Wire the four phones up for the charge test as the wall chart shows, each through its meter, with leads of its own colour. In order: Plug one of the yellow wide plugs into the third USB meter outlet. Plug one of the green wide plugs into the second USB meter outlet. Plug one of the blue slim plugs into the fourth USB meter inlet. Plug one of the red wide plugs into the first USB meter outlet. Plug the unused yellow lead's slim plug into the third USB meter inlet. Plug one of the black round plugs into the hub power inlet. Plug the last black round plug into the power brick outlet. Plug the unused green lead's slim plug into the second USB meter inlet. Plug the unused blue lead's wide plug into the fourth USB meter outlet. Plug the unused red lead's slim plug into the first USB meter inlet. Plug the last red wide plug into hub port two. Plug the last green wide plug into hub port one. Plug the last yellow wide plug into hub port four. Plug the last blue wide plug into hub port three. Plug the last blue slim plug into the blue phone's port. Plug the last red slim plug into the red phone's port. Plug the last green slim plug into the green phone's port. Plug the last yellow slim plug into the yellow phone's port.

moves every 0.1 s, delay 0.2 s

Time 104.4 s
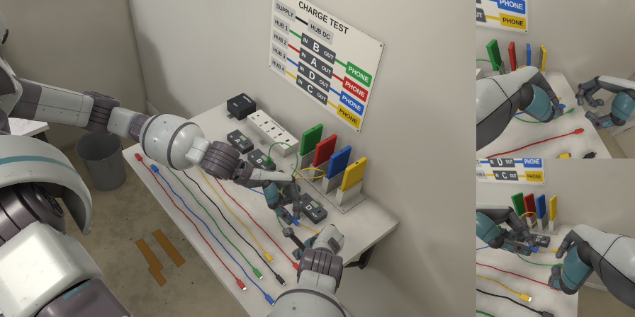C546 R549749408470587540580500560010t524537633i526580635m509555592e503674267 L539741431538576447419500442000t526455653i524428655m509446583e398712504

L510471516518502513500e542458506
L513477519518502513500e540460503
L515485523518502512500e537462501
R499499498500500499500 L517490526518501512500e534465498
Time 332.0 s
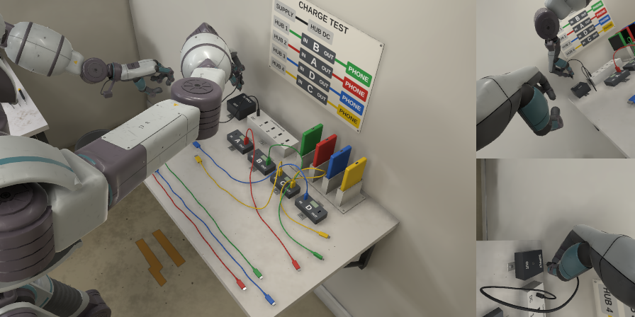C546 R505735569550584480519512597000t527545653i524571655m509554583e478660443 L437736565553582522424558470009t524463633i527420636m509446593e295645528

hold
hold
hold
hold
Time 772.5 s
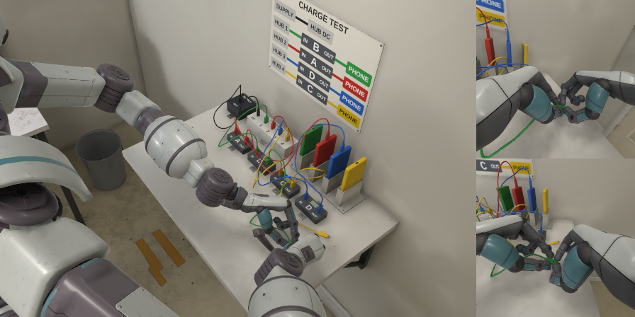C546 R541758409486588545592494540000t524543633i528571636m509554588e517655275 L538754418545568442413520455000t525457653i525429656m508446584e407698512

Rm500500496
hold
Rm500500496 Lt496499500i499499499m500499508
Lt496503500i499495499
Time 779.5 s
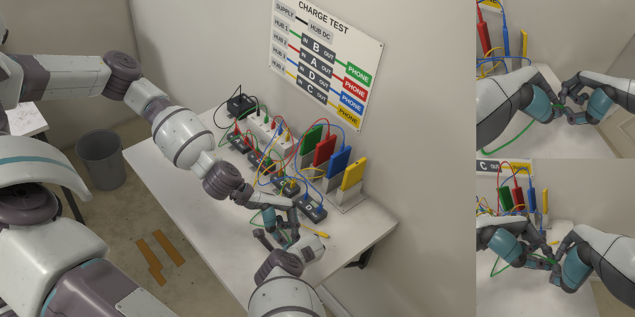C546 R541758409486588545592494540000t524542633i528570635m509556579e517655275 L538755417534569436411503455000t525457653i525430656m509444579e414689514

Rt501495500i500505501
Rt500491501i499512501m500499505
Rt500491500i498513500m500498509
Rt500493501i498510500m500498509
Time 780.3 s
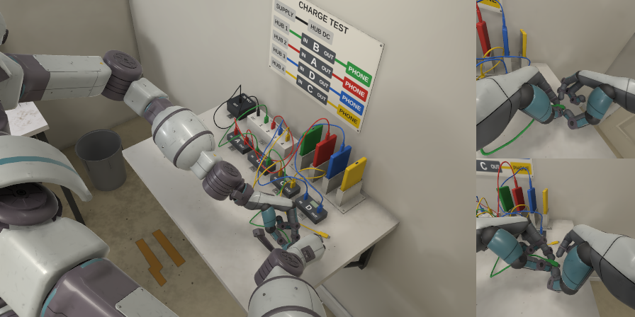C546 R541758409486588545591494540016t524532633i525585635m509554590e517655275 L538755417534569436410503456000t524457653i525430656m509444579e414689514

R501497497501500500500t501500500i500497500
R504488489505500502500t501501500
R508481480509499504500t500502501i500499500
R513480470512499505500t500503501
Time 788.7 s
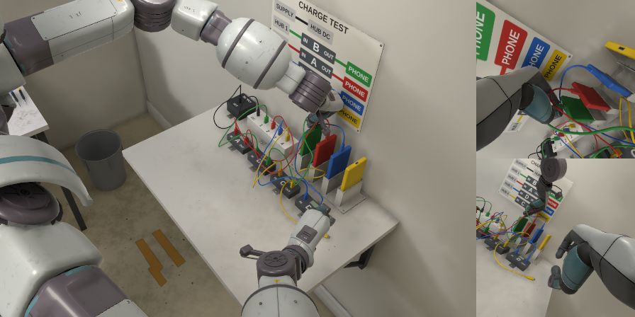C546 R553732407536582545551442564010t524536633i526580635m509554592e510650265 L560718500476590536419502442000t525457653i525430656m509444579e451624500

hold
hold
hold
L500505500t496500500i499497498m500501514
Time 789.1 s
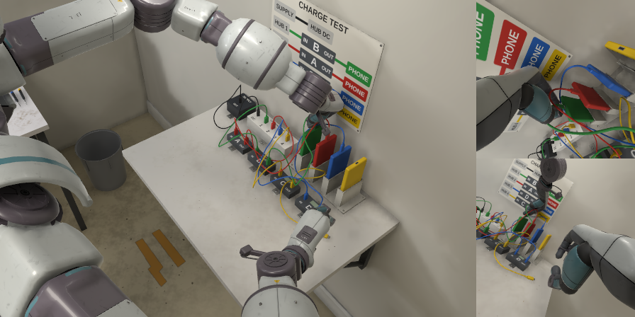C546 R553732407536582545551442564010t524536633i526580635m509554592e510650265 L560718500476590536418502442000t525457653i525430656m509444579e451624500

L500504500t495504500i498491498
L500502500t495505500i498492498m500501510
Lt497505500i499493499m500499504
L500497500t500502500i500499500m500500501
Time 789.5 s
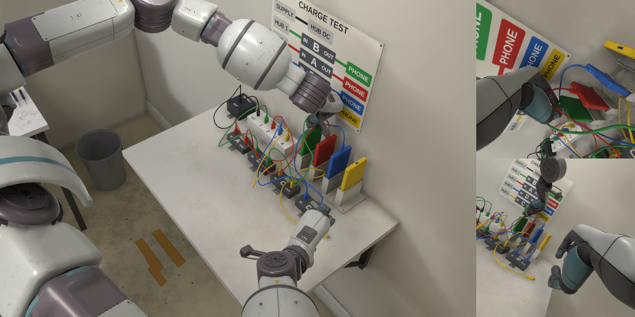C546 R554732407536582545551443564010t524536633i526580635m509554592e510650264 L560719500476590536418501442003t521459653i524424654m509446591e451625500

L499498500t501500500i500502501
L499496501498499499500t502499500
L498493503496498499500
L497492504496498498500e494493508
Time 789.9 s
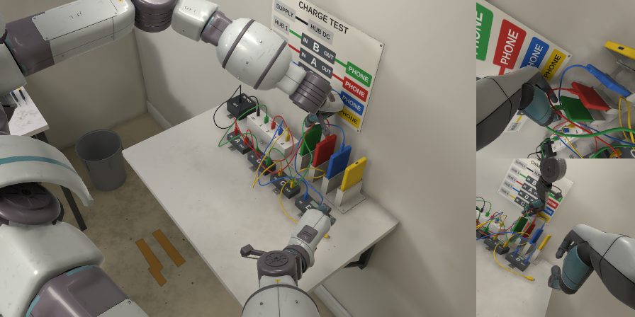C546 R554731407536582545551442564010t524536633i526580635m509554592e510650264 L560718500476590536418501442008t520462653i523421654m509446593e451624500

L497493504497499498500
hold
L499499501
hold
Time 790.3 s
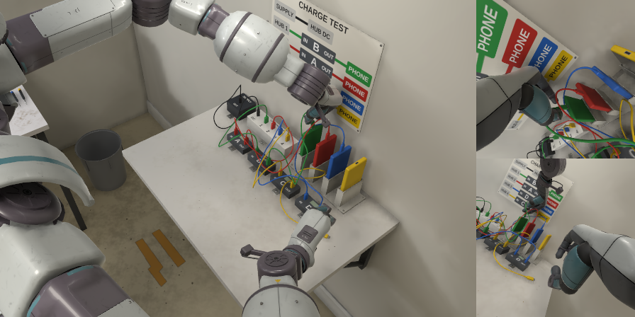C546 R554732407536582545551443564010t524536633i526580635m509554592e510650264 L559715501478592531420501440006t521461653i523423655m509446593e448622503

hold
hold
hold
hold
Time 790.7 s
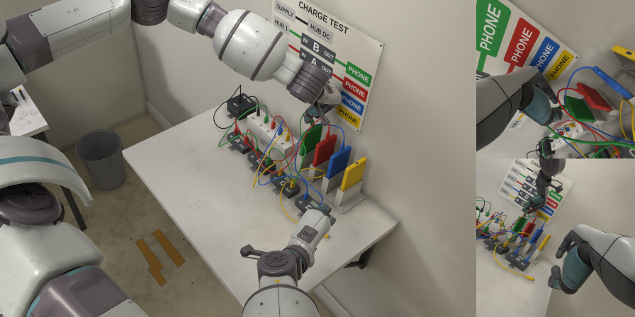C546 R554732407536582545551442564010t524536633i526580635m509554592e510650264 L559714501478593531420501440006t522461653i523423655m509446593e448622504

hold
hold
L500501500
hold
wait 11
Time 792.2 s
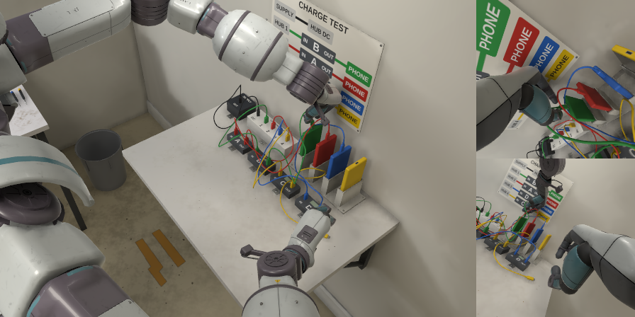C546 R554732407536582545551442564010t524536633i526580635m509554592e510650264 L559715501478593531420501440006t522461653i523423655m509446593e448622504

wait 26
L499500500
L497500500499499500500
L496500501
L497500501
hold
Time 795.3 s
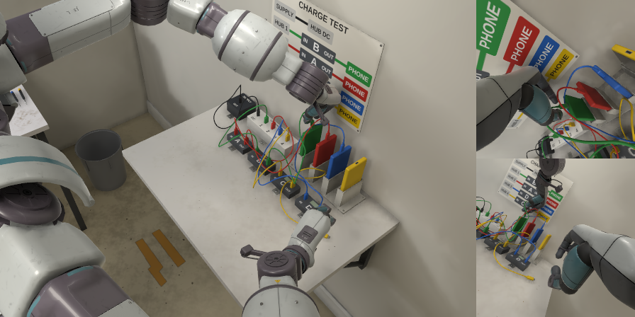C546 R554732407536582545551442564010t524536633i526580635m509554592e510650264 L558715501478593530420500440006t522461653i523423655m509446593e447622505

hold
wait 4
L500499500
hold
hold
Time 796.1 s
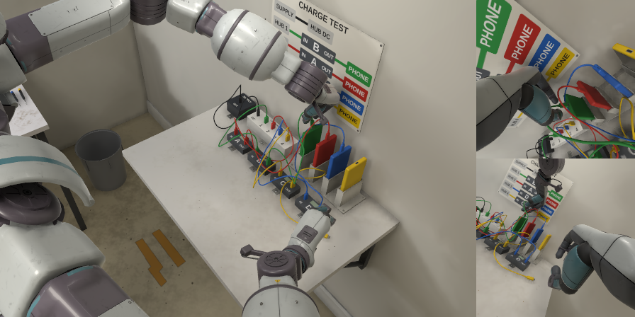C546 R554732407536582545551442564010t524536633i526580635m509554592e510650264 L558715502478593530420500440006t522461653i523423655m509446593e447622505

hold
Lt500496500i502503500
Lt502492499i503508498
Lt502491499
Lt501491498i502508497
Lt501491498i502508497
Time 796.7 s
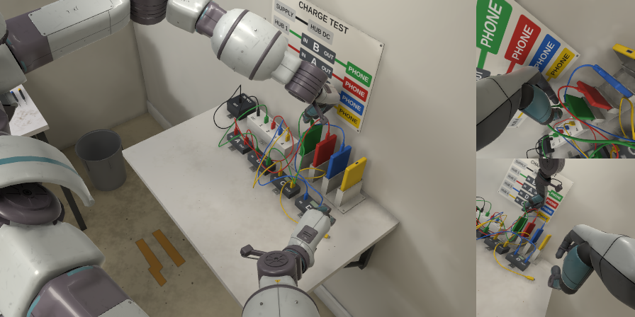C546 R554732407536582545551442564010t524536633i526580635m509554592e510650264 L558715502478593530420500440001t522457653i525427654m509446593e447621505

Lt501490497
Lt501489497
L500501500t500489496i501508497
Lt501489497
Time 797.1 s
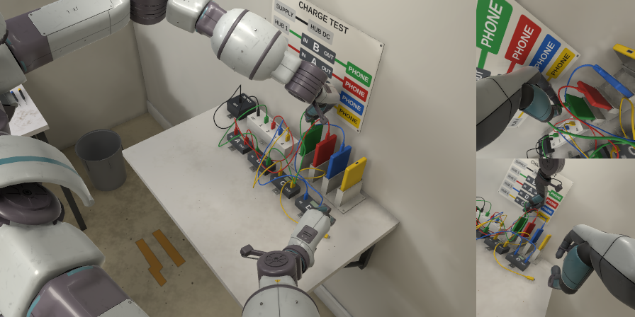C546 R554732407536582545551442564010t524536633i526580635m509554592e510650264 L558714502478593530420500440000t524451652i528430653m509446593e447621505

hold
Lt501490497i501508497
hold
hold
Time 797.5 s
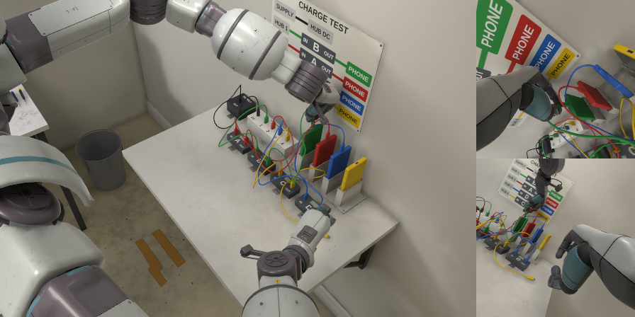C546 R554732407536582545551442564010t524536633i526580635m509554592e510650264 L558714502478593530420500440000t524449652i528429653m509446593e447621505

L501502498
L503503496
L504503495499498500500
L503505495499497500500
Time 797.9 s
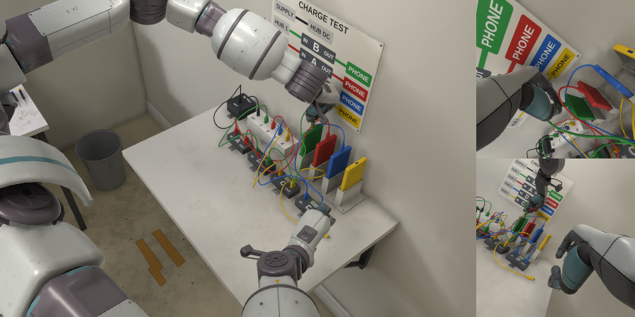C546 R554732407536582545551442564010t524536633i526580635m509554592e510650264 L558714501478593530420500439000t524449652i529428653m509446593e447622504

L501506496500501500500
L500507498500507501500
L499508499500505501500
L498510499499499501500
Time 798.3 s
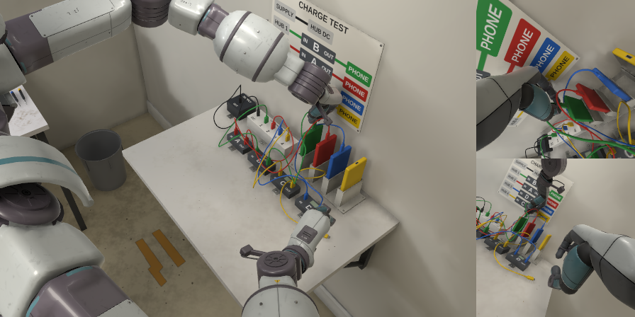C546 R554732407536582545551442564010t524536633i526580635m509554592e510650264 L559714500478593530421501439000t524449652i529428653m509446593e448622504

L499512499
L499513499t502491497
L499510499500500501500i500507498
hold
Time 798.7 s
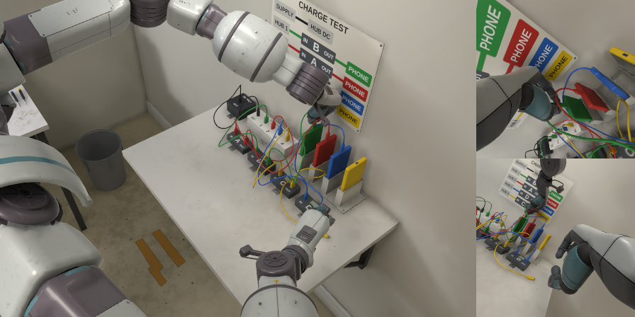C546 R553732407536582545551443564010t524536633i526580635m509554592e510650265 L559716500478593529420500440000t524449652i529429653m509446593e448623504

Lt503492497
hold
hold
L499506500t498515501i496493502e501499499
L500504500t497522501i495488502
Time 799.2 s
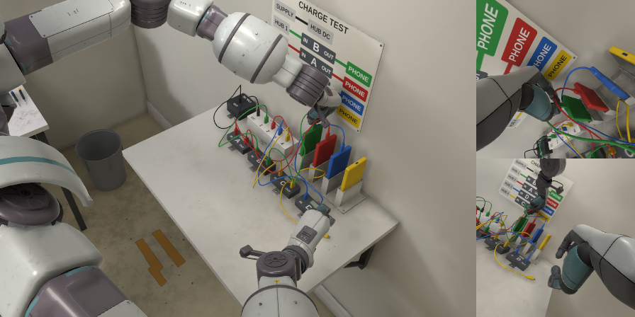C546 R553732407536582545551442564010t524536633i526580635m509554592e510650264 L559716500478593530420501440000t524449652i529428653m509446593e448623504

L500503500t497526501i494483502
L500499500500500500500t498518500i495490500
L499497500t499510500i498498500
Lt500503500i500503500
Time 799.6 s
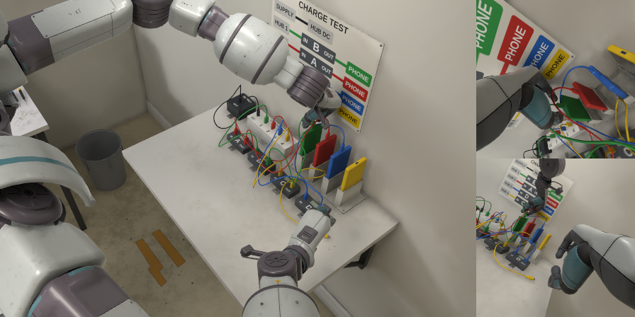C546 R554731407536582545551442564010t524536633i526580635m509554592e510650264 L559716500478593529420500440024t520474653i522413655m509446593e448623504

Lt500499500
L501501500t500496500
L501501500t501495501
L500499499t501495501
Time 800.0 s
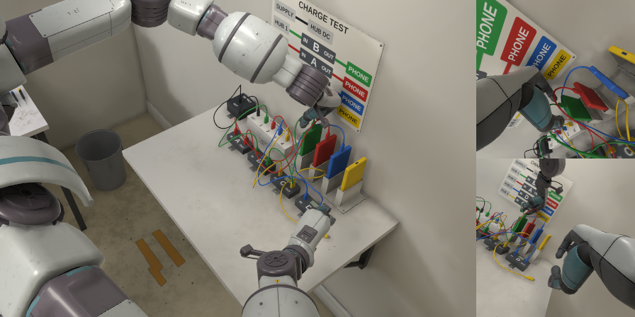C546 R554731407536582545551442564010t524536633i526580635m509554592e510650264 L559716500478593530420500440025t520476653i522415655m509446593e448622504

L501491497t501495500
L503483494501500499500
L503479490504500495500
L500481488507500490500t500499500
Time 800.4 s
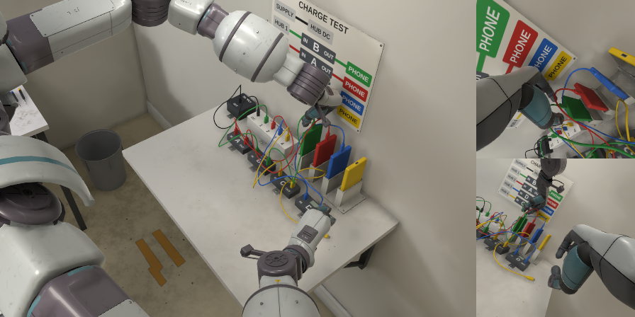C546 R554731407536582545551442564010t524536633i526580635m509554592e510650264 L560712499478593530420501440018t521469653i522415655m509446593e448621503

L496485488510500486500e494495507
L494489490511500486500e494502507
L496495493507500491500
L499497498503500496500
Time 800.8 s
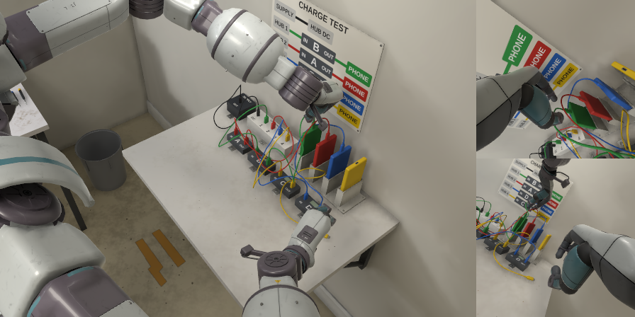C546 R554732407536582545551442564010t524536633i526580635m509554592e510650264 L560706495492591540422519441017t522469653i522415655m509446593e447617504

hold
hold
hold
hold
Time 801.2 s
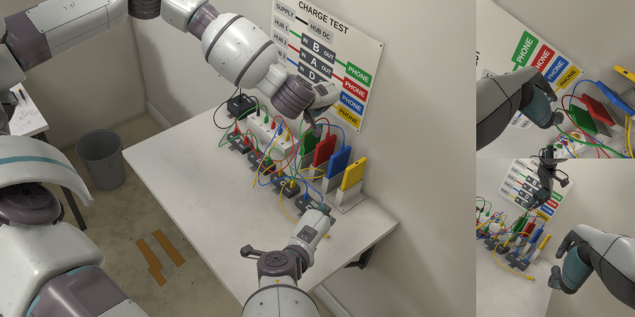C546 R554732407536582545551443564010t524536633i526580635m509554592e510650264 L559705494497590544423526442017t522468653i522416655m509446593e446618505

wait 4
L500501501
hold
hold
hold
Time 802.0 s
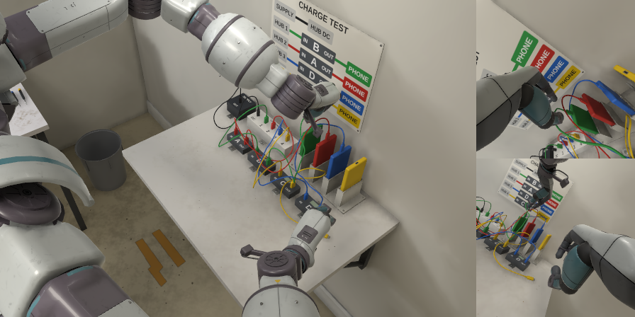C546 R554732407536582545551442564010t524536633i526580635m509554592e510650264 L559705494497590544423526442017t522468653i522416655m509446593e446618505

Li502496500m499504499
Lm499499504
Li502496500m499499504
Li503496500m500499505
Li503496500m500498505
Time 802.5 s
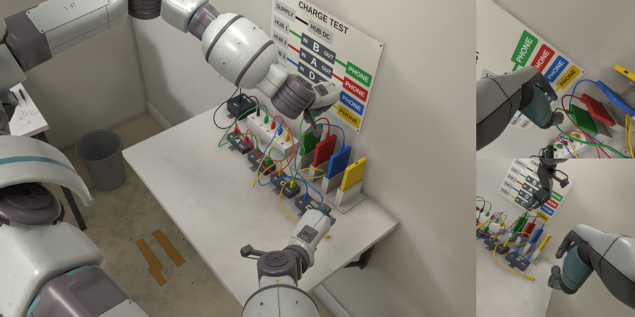C546 R554732407536582545551442564010t524536633i526580635m509554592e510650264 L559705494497590544423526442019t522469653i524412655m508447595e446618506

Li503496500m500498505
Li503496499m500498505
Li502496499m500498505
Li501495500m500498505
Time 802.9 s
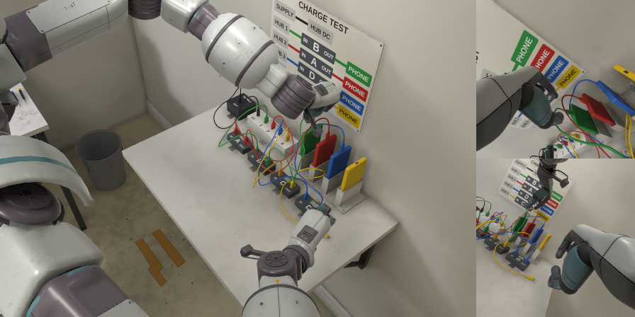C546 R554732407536582545551442564010t524536633i526580635m509554592e510650264 L559705494497590544423526442022t522469653i528407655m508444601e446618506

Li501496500m500498505
Lm500497505
Li500499500m500497505
Lm499497504
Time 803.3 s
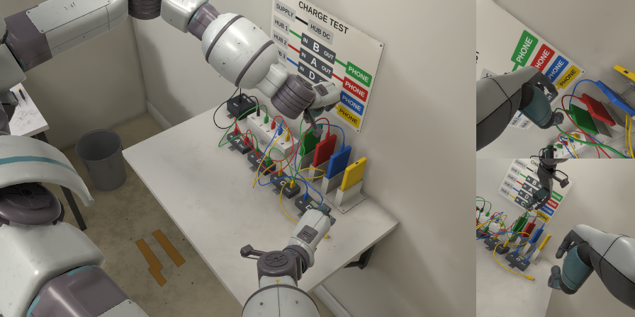C546 R554732407536582545551442564010t524536633i526580635m509554592e510650264 L559705494497590544423526442026t522469653i530402655m508442609e446618506

Lm499497504
Lm500497504
Lm500497504
Lm500496504
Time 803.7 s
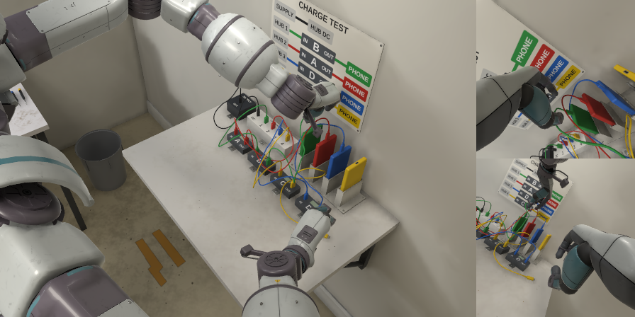C546 R554732407536582545551442564010t524536633i526580635m509554592e510650264 L559705494497590544423526442028t522469653i530401655m507438614e446618505

Lm499496504
Lm499496504
Lm500496504
Lm500496504
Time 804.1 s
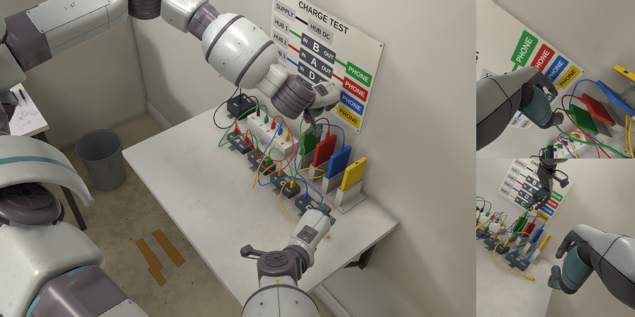C546 R554732407536582545551442564010t524536633i526580635m509554592e510650264 L559705494497590544423526442031t522469653i530401655m507433619e446618505

Lm500496504
Lm500495504
Lm500495504
Lm500495504
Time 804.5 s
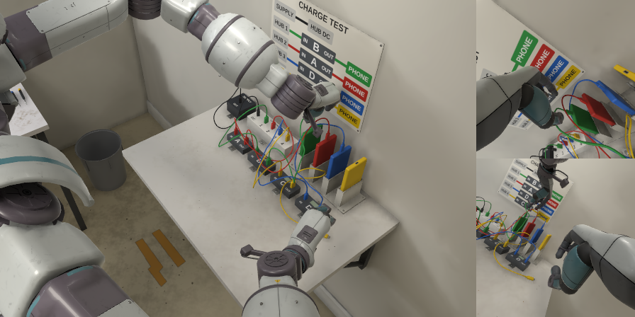C546 R554732407536582545551442564010t524536633i526580635m509554592e510650264 L559705494497590544423526442034t522469653i530401655m506427625e446618505

Lm500495504
Lm500496503
Lm500497503
hold
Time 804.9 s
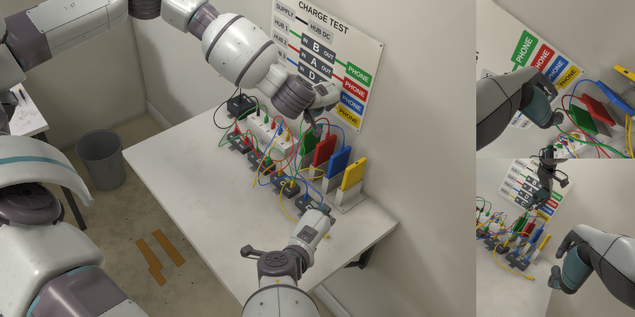C546 R554732407536582545551442564010t524536633i526580635m509554592e510650264 L559705494497590544423526442037t522468653i530401655m506421630e446618505

Lm500499502
L500499499m500499502
L500493496m500499502
L501485492m500499502
L501473487m500499502
